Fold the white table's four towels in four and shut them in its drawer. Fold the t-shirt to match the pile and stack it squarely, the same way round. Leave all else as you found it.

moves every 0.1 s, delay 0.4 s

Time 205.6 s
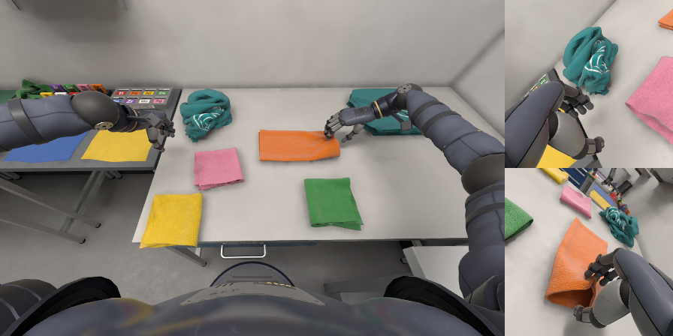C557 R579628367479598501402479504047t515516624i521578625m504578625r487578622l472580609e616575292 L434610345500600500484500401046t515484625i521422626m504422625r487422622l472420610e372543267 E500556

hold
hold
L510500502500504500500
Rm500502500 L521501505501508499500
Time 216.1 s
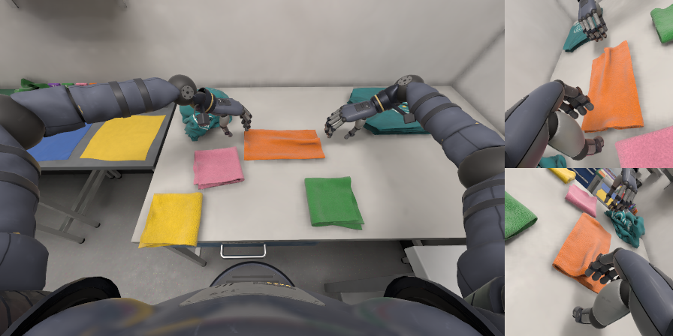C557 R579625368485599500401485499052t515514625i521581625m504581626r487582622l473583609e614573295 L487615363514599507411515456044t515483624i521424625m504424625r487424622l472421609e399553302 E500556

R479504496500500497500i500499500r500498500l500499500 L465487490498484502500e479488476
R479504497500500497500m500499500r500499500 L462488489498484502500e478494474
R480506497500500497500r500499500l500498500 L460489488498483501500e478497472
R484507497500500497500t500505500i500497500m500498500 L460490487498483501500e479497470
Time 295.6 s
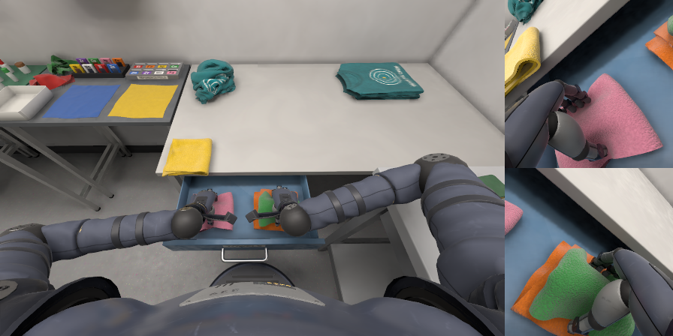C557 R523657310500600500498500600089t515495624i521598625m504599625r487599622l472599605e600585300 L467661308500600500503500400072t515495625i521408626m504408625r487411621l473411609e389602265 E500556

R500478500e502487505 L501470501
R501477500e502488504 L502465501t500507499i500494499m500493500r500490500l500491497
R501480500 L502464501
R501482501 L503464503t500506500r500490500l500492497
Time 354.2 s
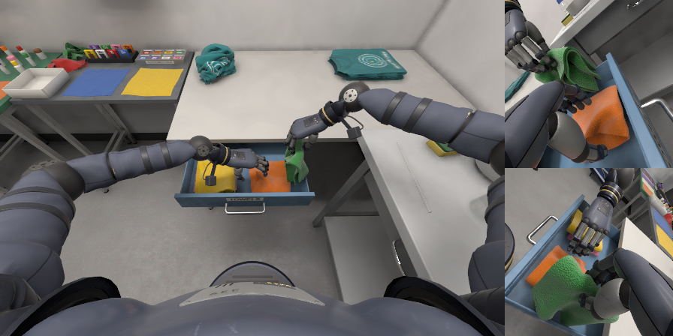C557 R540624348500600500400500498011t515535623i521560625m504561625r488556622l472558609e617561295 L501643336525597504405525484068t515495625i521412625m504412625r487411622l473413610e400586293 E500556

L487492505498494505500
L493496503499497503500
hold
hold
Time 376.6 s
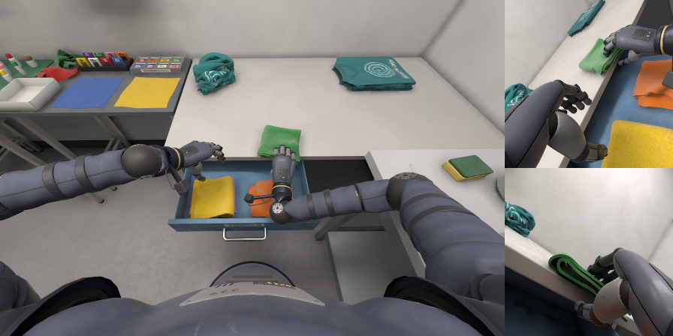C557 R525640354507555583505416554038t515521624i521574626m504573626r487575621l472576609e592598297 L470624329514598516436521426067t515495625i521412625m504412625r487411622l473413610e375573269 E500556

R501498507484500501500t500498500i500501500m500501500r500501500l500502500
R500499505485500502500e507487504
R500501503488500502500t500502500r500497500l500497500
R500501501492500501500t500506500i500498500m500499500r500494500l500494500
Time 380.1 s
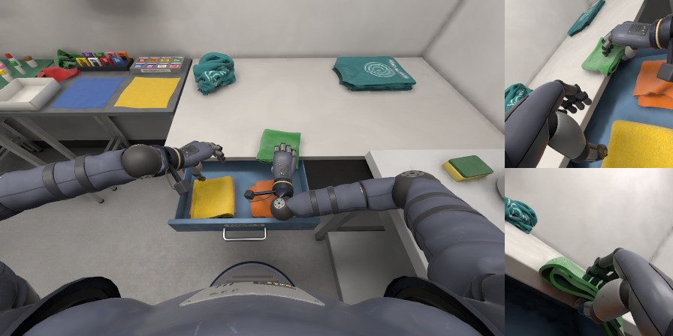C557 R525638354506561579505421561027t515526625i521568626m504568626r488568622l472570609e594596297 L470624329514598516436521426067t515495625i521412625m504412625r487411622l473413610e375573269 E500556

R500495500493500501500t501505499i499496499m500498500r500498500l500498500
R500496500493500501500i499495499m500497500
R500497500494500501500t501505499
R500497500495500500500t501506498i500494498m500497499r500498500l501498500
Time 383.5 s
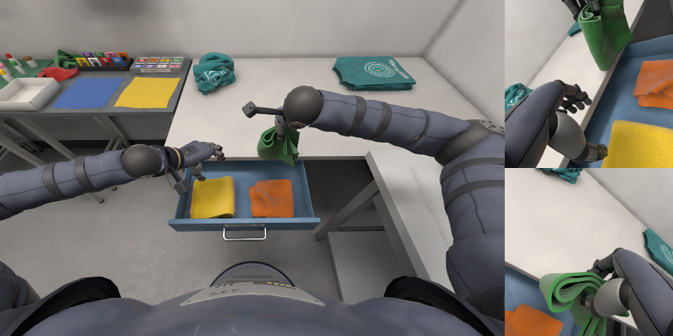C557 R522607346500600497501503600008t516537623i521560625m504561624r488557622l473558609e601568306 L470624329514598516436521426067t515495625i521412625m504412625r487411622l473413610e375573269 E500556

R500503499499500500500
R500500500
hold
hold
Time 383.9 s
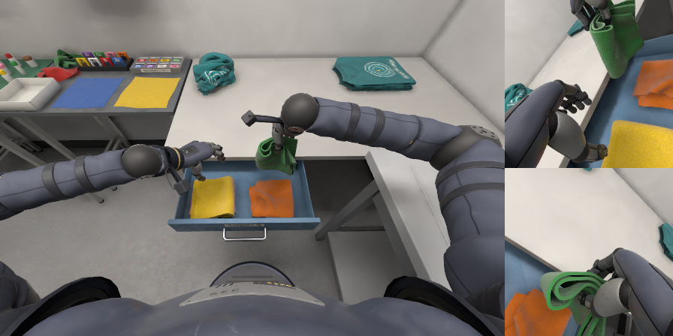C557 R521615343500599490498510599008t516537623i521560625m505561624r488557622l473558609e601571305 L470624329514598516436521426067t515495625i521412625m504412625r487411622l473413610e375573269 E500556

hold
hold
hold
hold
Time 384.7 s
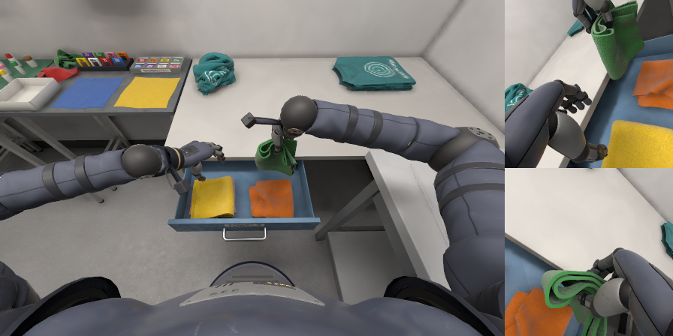C557 R521616343500599489498511599008t516537623i521560625m505561624r488557622l473558609e601571305 L470624329514598516436521426067t515495625i521412625m504412625r487411622l473413610e375573269 E500556

hold
hold
hold
hold
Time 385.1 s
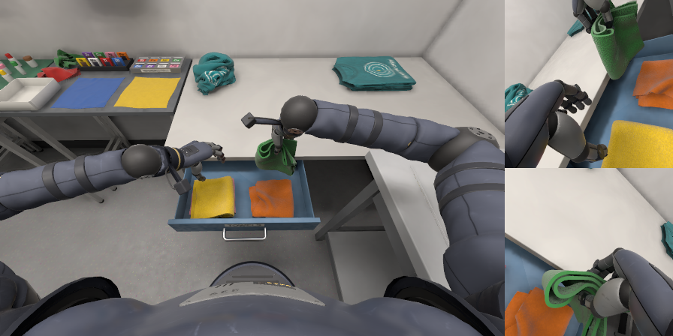C557 R521616343500599489498511599008t516537623i521560625m505561624r488557622l473558609e601571305 L470624329514598516436521426067t515495625i521412625m504412625r487411622l473413610e375573269 E500556

hold
hold
hold
hold
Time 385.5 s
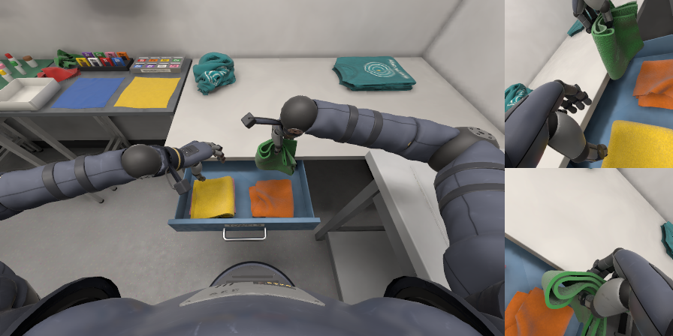C557 R521616343500599489498511599008t516537623i521560625m505561624r488557622l473558609e601571305 L470624329514598516436521426067t515495625i521412625m504412625r487411622l473413610e375573269 E500556

hold
hold
hold
R500502502500498500500
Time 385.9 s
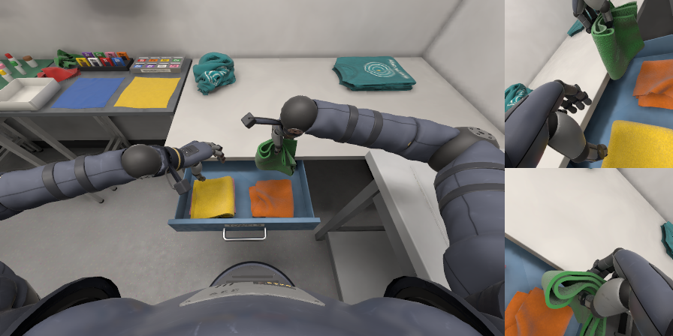C557 R521616343500599489498511599008t516537623i521560625m505561624r488557622l473558609e601571305 L470624329514598516436521426067t515495625i521412625m504412625r487411622l473413610e375573269 E500556

R500505505500496500500
R500510507500494500500
R499513508500492501500e504501497
R500515506500491501500
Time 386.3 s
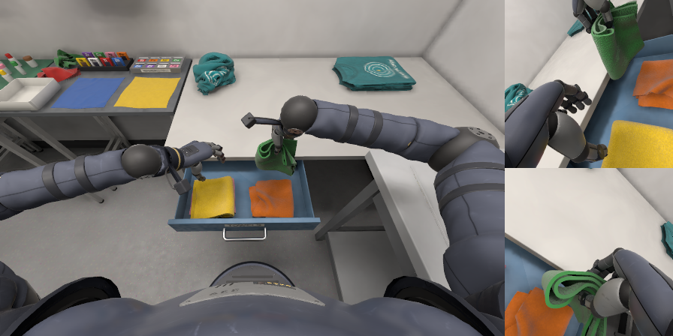C557 R521616343500599489497511599008t516537623i521560625m505561624r488557622l473558609e601571305 L470624329514598516436521426067t515495625i521412625m504412625r487411622l473413610e375573269 E500556

R500517504501492500500
R499522502502495500500
R498525499503498500500
R499520498504500501500
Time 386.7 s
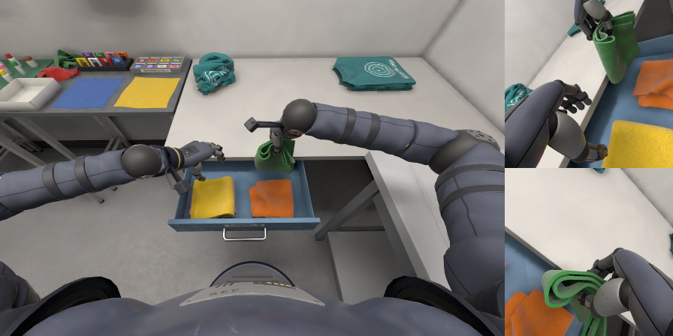C557 R520621346501599489487511599008t517537623i521560625m505561624r488557622l473558609e601572304 L470624329514598516436521426067t515495625i521412625m504412625r487411622l473413610e375573269 E500556

R500513496506501501500
R501507491507501501500
R500503487508502502500
R500502483508502502500
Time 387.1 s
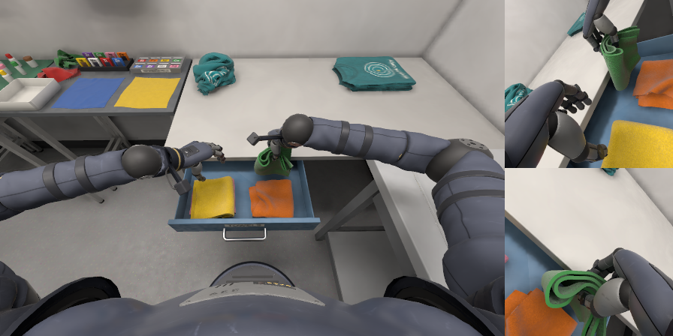C557 R520630346502600492481508598008t517537623i521560625m505561624r488556622l473558609e602577303 L470624329514598516436521426067t515495625i521412625m504412625r487411622l473413610e375573269 E500556

R500503481508502501500e505508493
R500504480508502501500e503508494
R500505480508502501500
R500507480508503501500
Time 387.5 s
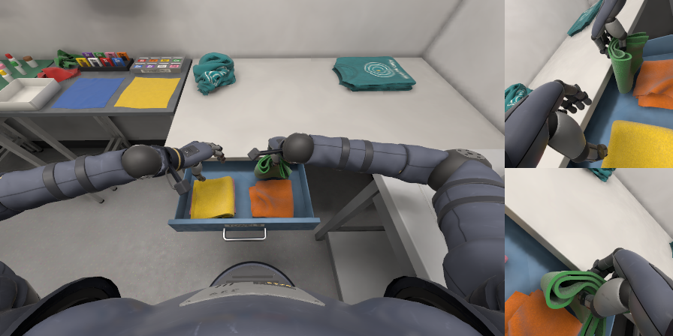C557 R520633343499600503483497599008t517538623i521561625m505561624r488556622l473558609e604581300 L470624329514598516436521426067t515495625i521412625m504412625r487411622l473413610e375573269 E500556

R501509479508503501500
R500510478508503501500
R500512478507503500500
R500514479504503500500e494515493
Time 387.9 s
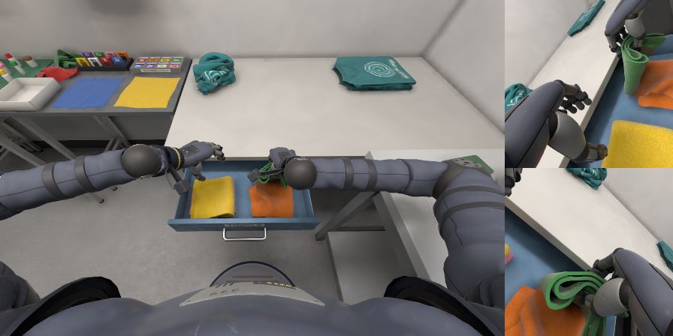C557 R520635334497599516487484598008t517538623i521561625m505561624r488557622l473558609e606585296 L470624329514598516436521426067t515495625i521412625m504412625r487411622l473413610e375573269 E500556

R500515480502504500500e494513495
R500516482500504500500
R500518483498503500500
R500517486495502500500
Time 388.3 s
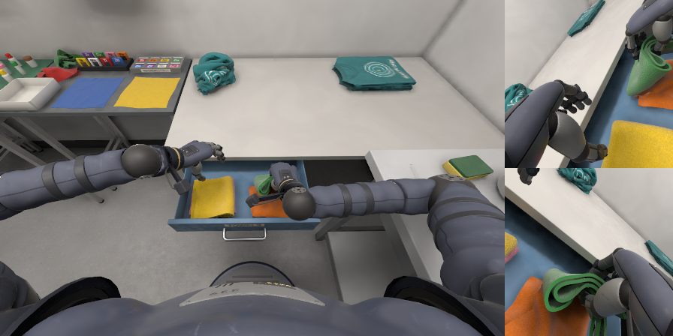C557 R521640325497596526491473596008t516538623i521561625m505561624r488557622l473558609e605592292 L470624329514598516436521426067t515495625i521412625m504412625r487411622l473413610e375573269 E500556

R500515488493502500500
R500511492493501499500
R500508495495501499500
hold
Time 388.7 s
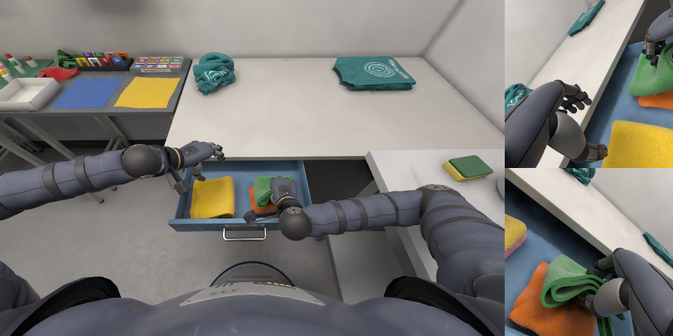C557 R521647318498597525496475597008t516538623i521561625m505561624r488557622l473558609e603598289 L470624329514598516436521426067t515495625i521412625m504412625r487411622l473413610e375573269 E500556

hold
hold
hold
R500500500
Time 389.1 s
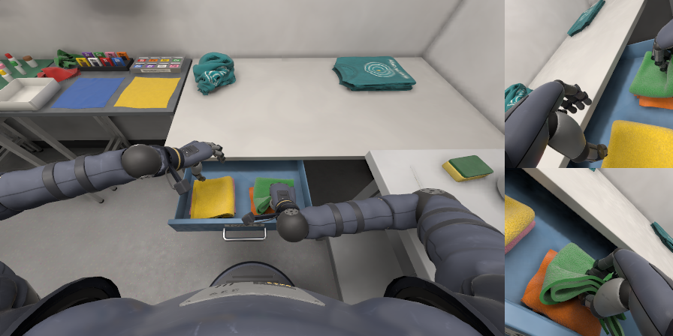C557 R521652314500599517498483599008t516538623i521561625m505561624r488557622l473558609e602601288 L470624329514598516436521426067t515495625i521412625m504412625r487411622l473413610e375573269 E500556

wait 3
Rt500508497l500501500
R500499500t500501499i500498499m500501500r500504500l500505500
R500498500499500500500t499493501i500503500m499504501r500508500l500507500
R500497500498500500500t499491501i500505500r500509500l500507500
R500497500498500500500t499488501i500508501m500507501r500509500l500508500
R500497500498500500500m500504500r500505500
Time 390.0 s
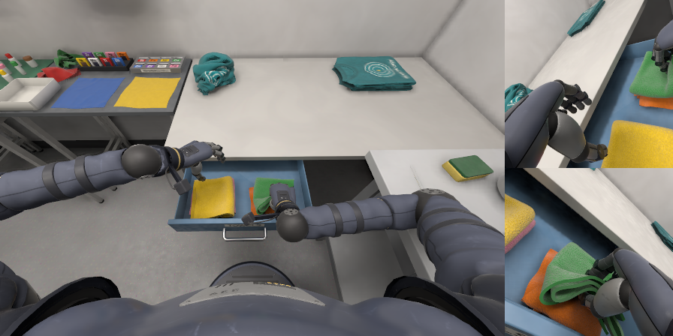C557 R521652314500599517498483599008t516537623i521561625m505561624r488557622l473559609e602601288 L470624329514598516436521426067t515495625i521412625m504412625r487411622l473413610e375573269 E500556

R500496501498500500500t500493500i500506500m500506500r500506500l500508500
R500495501497500500500t500498500i500502500m500502500r500503500l500504500
R500494501497500500500t500495500i500505500m500506500r500506500l500507500e501494505
R500493500498500500500t500497500m500504500r500504500l500504500e501493506
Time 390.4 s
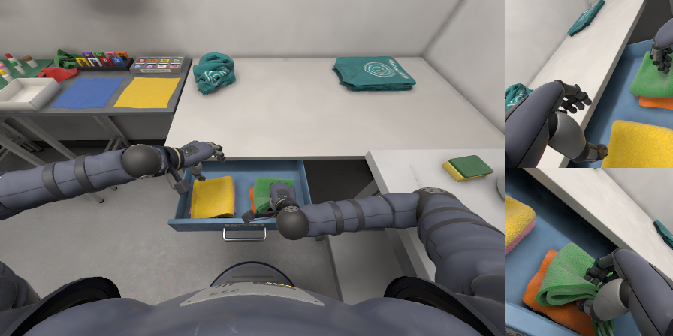C557 R521651314500599515498485599025t515527624i521567625m504567625r488567622l473568610e602600288 L470624329514598516436521426067t515495625i521412625m504412625r487411622l473413610e375573269 E500556

R500492499498500500500t500494500i500507500m500507500r500507500l500506500e501495504
R500491499498500500500t500497500i500503500m500503500r500503500l500502500
R500489499498500500500t500494500i500506500m500506500r500506500l500506500
R500487498497500500500t500497500i500503500m500503500r500503500l500503500
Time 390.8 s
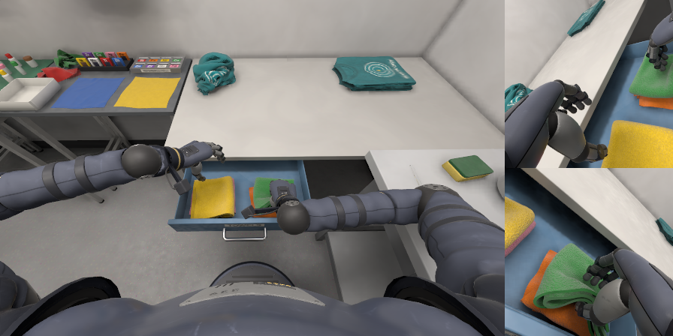C557 R521648314500599511498489599036t515521624i521572626m504572625r487573622l473575610e602599289 L470624329514598516436521426067t515495625i521412625m504412625r487411622l473413610e375573269 E500556

R500483497496500500500t500494500i500506500m500506500r500506500l500506500
R500480497496500500500
R500478496496500500500
R500480496496500500500
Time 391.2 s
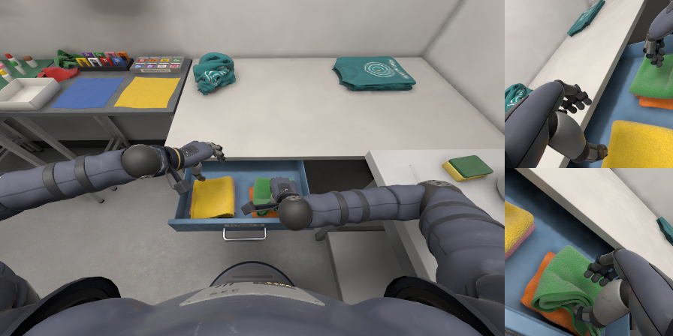C557 R521644314500600508498492600048t515516624i521578626m504578625r487579622l472581610e603597291 L470624329514598516436521426067t515495625i521412625m504412625r487411622l473413610e375573269 E500556

R500487498497499500500
hold
hold
hold
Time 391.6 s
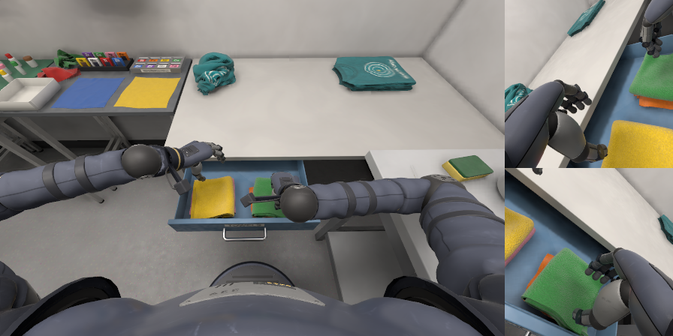C557 R521635312499600502498498600057t514511624i521583626m504583625r487583622l472585610e602594293 L470624329514598516436521426067t515495625i521412625m504412625r487411622l473413610e375573269 E500556

L494502489502502498500t500498500i500502500m500501500r500502500l499499499
L487505478504504495500t500492500i500505500m500502500r500506500l499503499
L480507467506506493500t500496500i500506500m500505501r500505500l500501499
L479508461508508492500t499496500i500505500r500505500l500504499
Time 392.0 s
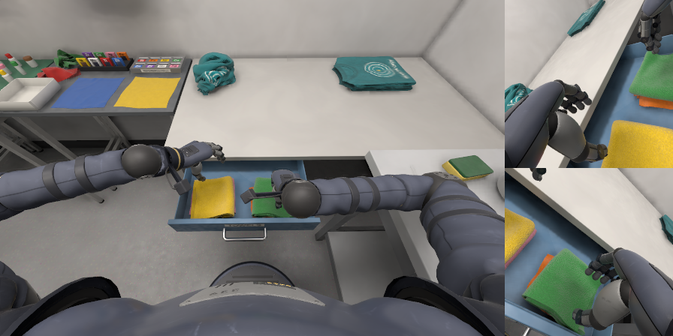C557 R521633312500600500497500600057t514511624i521583626m504583625r487583622l472585610e602593294 L470624329514598516436521426067t515495625i521412625m504412625r487411622l473413610e375573269 E500556

L484507468506507493500t499496500i500505500m500505500r500505500l500503499
L491506479504505495500i500505500m500505500r500505500l500504500
L494505485503503496500t500496500m500505500
L494505485503503497500t501500500i500501500m500501500
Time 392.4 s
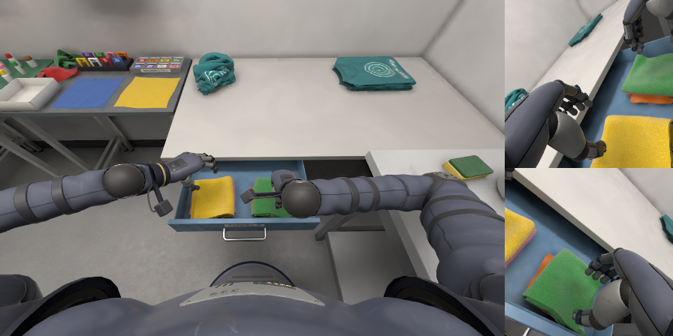C557 R521633312499600500497500600057t514511624i521583626m504583625r487583622l472585610e602593294 L464626319523595522433532433058t516490625i521417625m504415625r487416622l473416609e370570257 E500556

L493504485503503497500t501494500i500503500m500501500r500504500l500504500
L495503487503503496500t500496500i500504500m500505500
L497502491t500495500m500505500
L498503492501501498500t500496500m500502500
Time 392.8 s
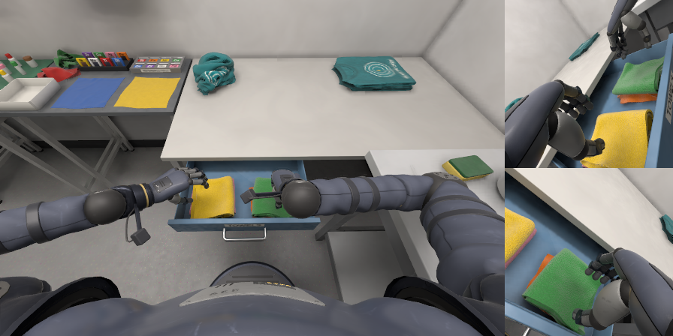C557 R521633311499600500497500600057t514511624i521583626m504583625r487583622l472585610e602593294 L460629309531591527431541440049t515486625i521422625m504421625r487421622l473420609e366565243 E500556

L499502493501501498500t500499500m500501500e501502491
L502502492501502497500t500499500e501508488
L503500493502502497500
L496502493
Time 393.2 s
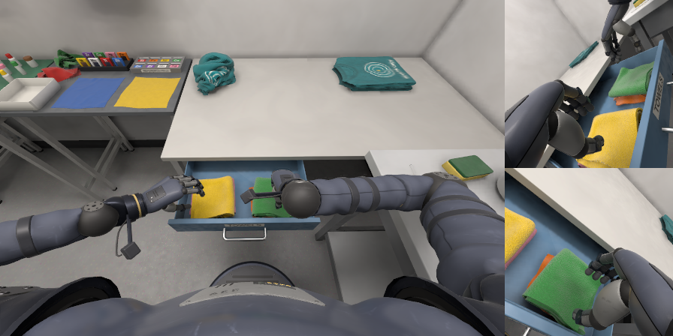C557 R521633312500600500497500600057t514511624i521583626m504583625r487583622l472585610e602593294 L459629305536589529431546444041t515482625i521426625m504425625r487425622l473423609e365563238 E500556

L493503493e504514472
Re499498503 L495503493501500499500e508517471
L496502494e508519471
L496502494501500499500e509517472
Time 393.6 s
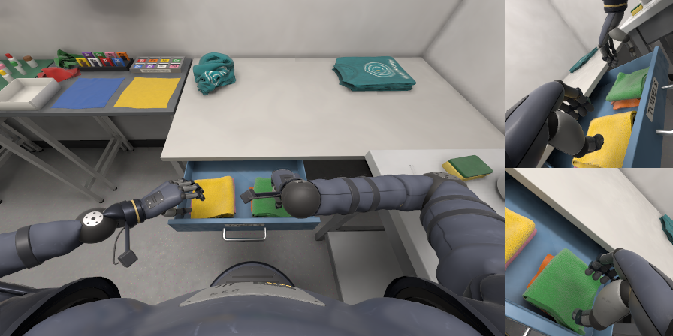C557 R521633312499600500497500600057t514511624i521583626m504583625r487583622l472585610e602593294 L459630301540587530431550447039t515480625i521426625m504426625r487425622l473423609e366567232 E500556

L497502494501500498500e510516474
L498502493502501498500e510513478
L498502493502501498500t500499500m500501500r500502500l500501500
L495505486503501496500t500497500i500501500r500504500l500504500
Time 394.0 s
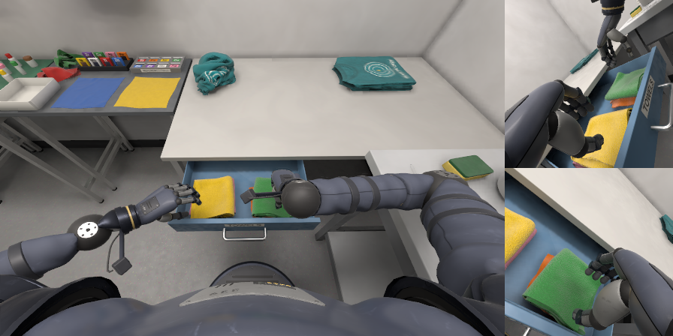C557 R521633312499600500497500600057t514511624i521583626m504583625r487583622l472585610e602592294 L457631299541586531432551447039t515480625i521426625m504426625r487425622l473423609e368574220 E500556

L492508475505503492500t500491498i500504499m500503499e541532440
L491510468507504489500t500495500i500504500m500505500r500506500l499505500
L493513471508504488500t499496500i500504500m500505500l499504500
R500500500 L496518477509503488500t499498501i500503501m500504501r500506500l500505500
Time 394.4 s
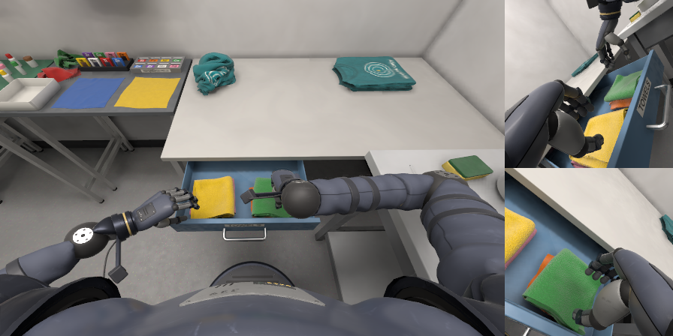C557 R521633311499600500497500600057t514511624i521583626m504583625r487583622l472585610e602592294 L456632295544583533433555450038t515480625i521426625m504426625r487426622l473424609e373580209 E500556

L499523484509501487500t500497500i500504500m500505500r500505500l500505500
L502527489509499486500t500496500i500504500m500505500r500506500l500505500
L504530492509498486500t500495500i500505500m500506500r500505500l500505500
L506531495508497487500i500505500m500505500r500506500l500505500
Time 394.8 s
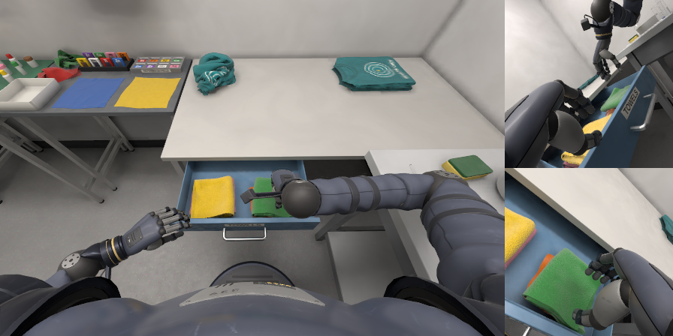C557 R521633312499600500497500600057t514511624i521583626m504583625r487583622l472585610e602592295 L453637283558571539441570460027t515474624i521431625m504431625r487432622l472429609e393593186 E500556

L507530501508495488500t500496500i500505500m500505500r500505500l500505500
L508526506507494490500t500495500i500505500m500506500r500506500l500505500
L508519509505494493500t500495500i500505500m500506500r500506500l500505500
L506512509503496495500t500495500i500505500m500506500r500506500l500505500
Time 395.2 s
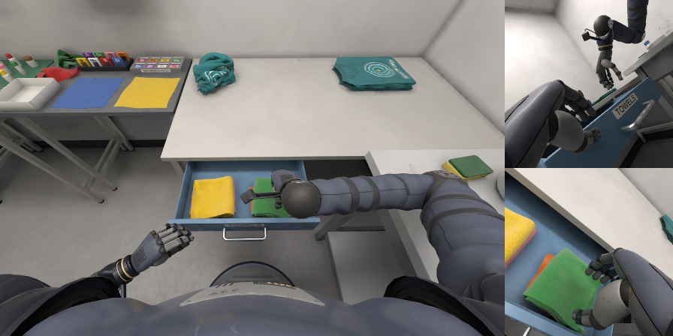C557 R521633311500600500497500600057t514511624i521583626m504583625r487583622l472585610e602592294 L455649279571549551461587472016t515468625i521437625m504438626r487440622l472436609e414608183 E500556

L503505505502498498500t500495500i500505500m500506500l500505500
Lt500495500i500505500l500505500
Lt500495500i500506500l500503500
L499500500t500494498i500504499m500502499
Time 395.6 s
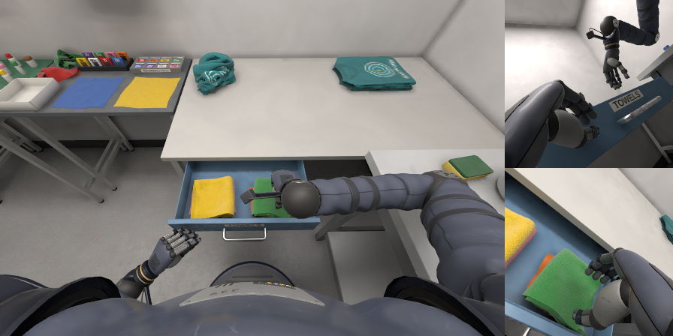C557 R521633311500600500497500600057t514511624i521583626m504583625r487583622l472585610e602592294 L458657282571535561473594477005t515464625i521442625m504444626r487446622l472442609e422616188 E500556

Lt501488495i500507497m500503498
Lt501489496
Lt501493498i500502498m500501499
L499500500t501496499i500500499
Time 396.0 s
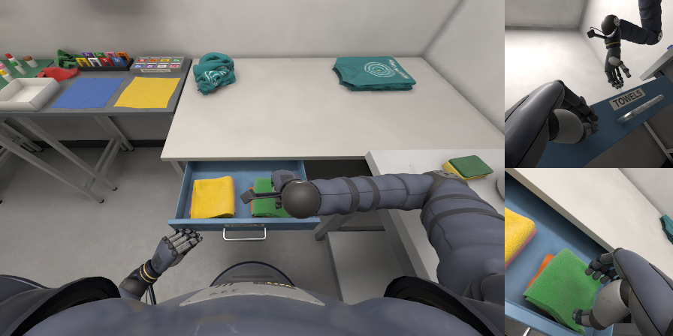C557 R521633311500600500497500600057t514511624i521583626m504583625r487583622l472585610e602592294 L458658282571534562474594478000t515459625i521447626m504449626r487449622l472447609e424618189 E500556

Lt501497499i500499500m500500501
hold
Lt501497499
Lm500500499
hold
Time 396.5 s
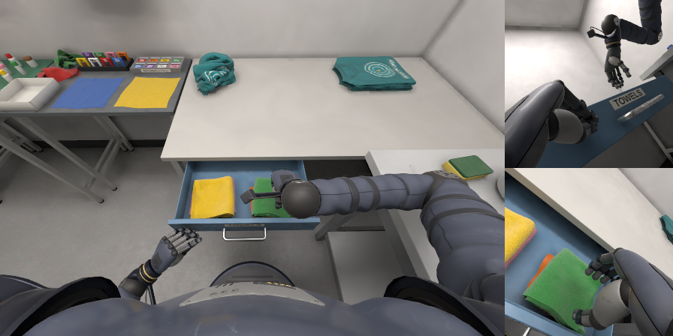C557 R521633311500600500497500600057t514511624i521583626m504583625r487583622l472585610e602592294 L458658282571534562474594478000t514459624i521450625m504450625r487449622l472447609e424618189 E500556

Lt500497499
Lt500496499
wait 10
L500500501
L500500504500499500500e505503501
L500501507500498500500
L501501511500497500500
L500501514500496500500
L500501517500496500500i501498500
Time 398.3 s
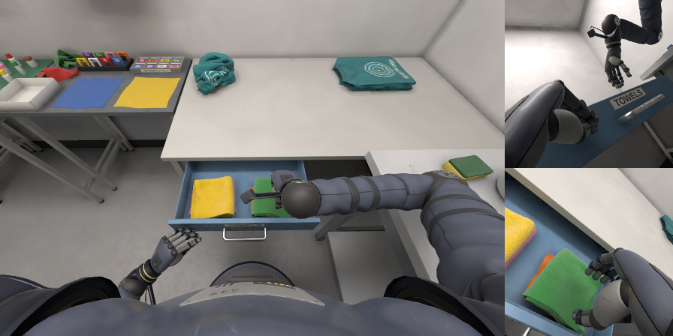C557 R521633311500600500497500600057t514511624i521583626m504583625r487583622l472585610e602592294 L458658283571534562474594477000t514459625i521450625m504450625r487449622l472447609e424618189 E500556

L500501518500495500500
L500500518500495500500t500497498
L500500517500496500500t500498499i500498500
L500500517500496499500t500497499i500498500
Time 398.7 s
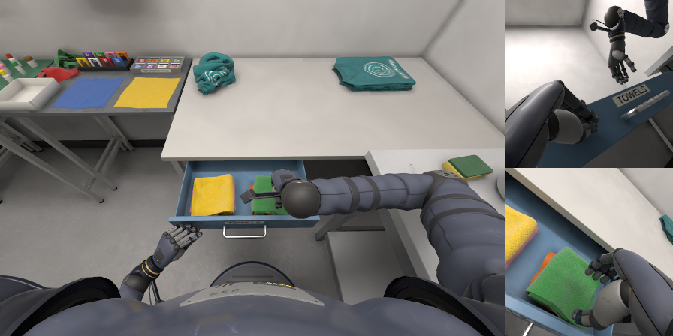C557 R521633312499600500497500600057t514511624i521583626m504583625r487583622l472585610e602592295 L457658289567534566475594476000t514459625i521450625m504450625r487449622l475448609e426620192 E500556

L500501517500495499500t501495499i500499500m500501500r500499500e502505508
L500501517501495500500e497503508
L500501516501496500500t501496499
L500500516500496499500t500497499i500498500
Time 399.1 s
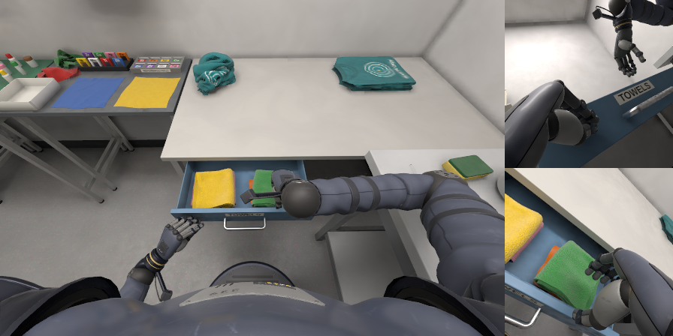C557 R521633312499600500497500600057t514511624i521583626m504583625r487583622l472585610e602592295 L457658296563534570478594475000t514460624i522450625m504450625r487450622l475448609e429623195 E500556

L500500517500495499500t500498499i500498500
L500500517500495500500i500498500e501505509
L500500517501496500500t501497499e496503510
L500501517501496500500t501496499i500499500e499504510
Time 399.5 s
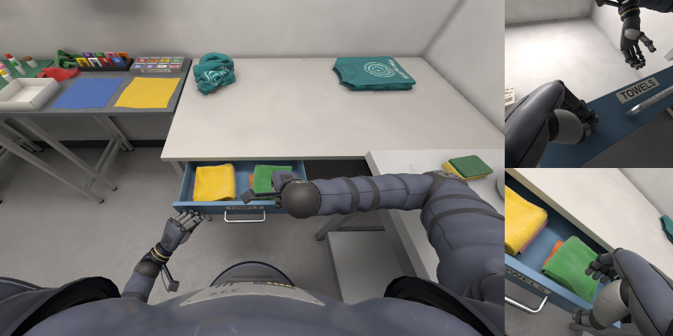C557 R521633312499600500497500600057t514511624i521583626m504583625r487583622l472585610e602592294 L457659302559533574480595475000t514459624i522450625m504450625r488450621l474448609e429624197 E500556

L500501517500496500500
L500500517500496499500e502505509
L500500517501495499500e498504510
L500501517501496500500
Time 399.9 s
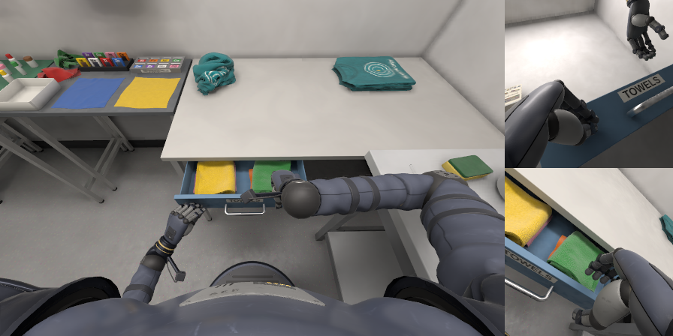C557 R521633312499600500497500600057t514511624i521583626m504583625r487583622l472585610e602593294 L457659309554532578482595474000t514460624i521450625m504450625r488451621l473448609e429626201 E500556

L499501516500497500500e498503511
L500500516500497500500e497503511
L500500517500496500500e499503511
L500501517500496500500
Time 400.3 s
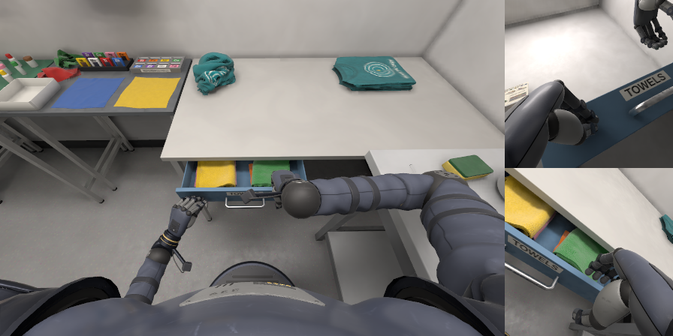C557 R521633312499600500497500600057t514511624i521583626m504583625r487583622l472585610e602592294 L457659316548530582485595474000t514459624i521450625m504450625r488451620l473447609e430628205 E500556

L500501517501497500500e502504513
L500501517501497500500e498503513
L500500517500497500500e500503512
L500500517500497500500e504504512
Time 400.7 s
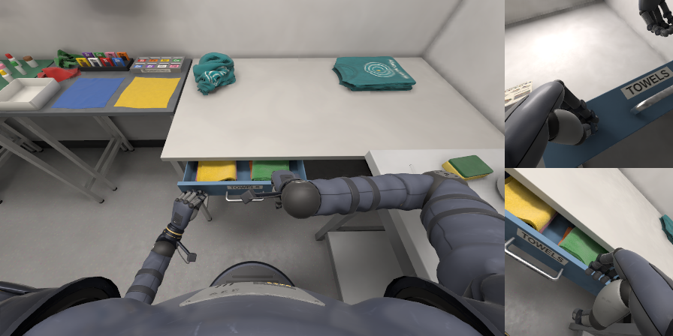C557 R521633312499600500497500600057t514511624i521583626m504583625r487583622l472585610e602592294 L457659323544530584486595473000t514459624i521450625m504450625r488452620l473447609e429629209 E500556

L501500517501496500500i501498500e502504513
L500501517501496500500e499503514
L500501517500497500500
L500500517500497500500t500497499i500498500
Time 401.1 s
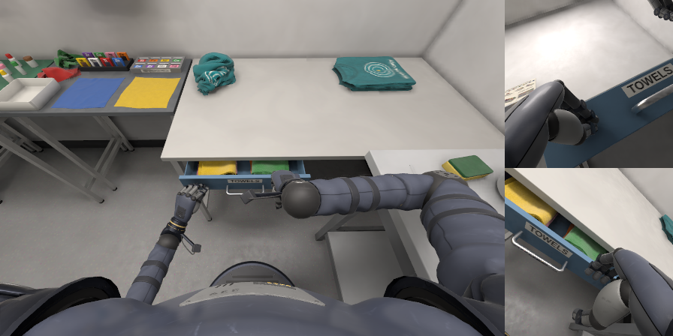C557 R521633311500600500497500600057t514511624i521583626m504583625r487583622l472585610e602592294 L457659330540530587487595473000t514459624i521450625m504450625r488452620l473447609e430631214 E500556

L500500517500497499500i500498500
L500501517500497499500i500498500
L500501517500497500500i500498500
L500501517501496500500i500498500
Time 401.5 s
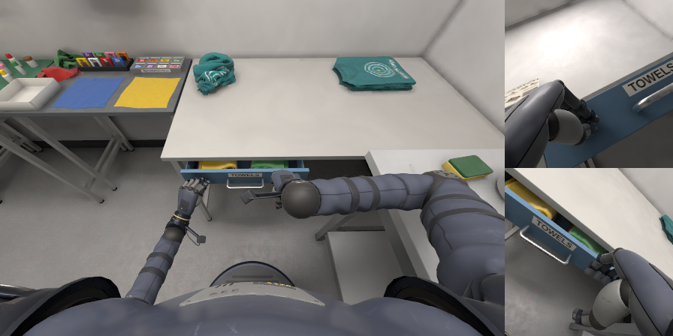C557 R521633312500600500497500600057t514511624i521583626m504583625r487583622l472585610e602592294 L457659337535529589489596473000t514459624i522450625m504450625r488452620l473447609e431632220 E500556

L500501516501497500500i500498500
L500500513500498500500
L500500509500498500500t501496499
L500500505
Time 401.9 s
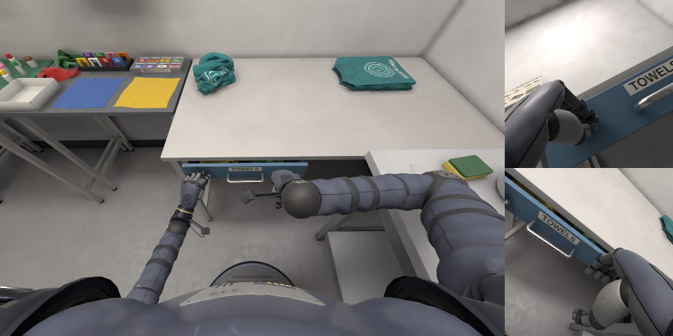C557 R521633312500600500497500600057t514511624i521583626m504583625r487583622l472585610e602592294 L456660344531528591491596473000t514460624i522450625m504450625r488452620l473447609e434633225 E500556

hold
hold
hold
hold
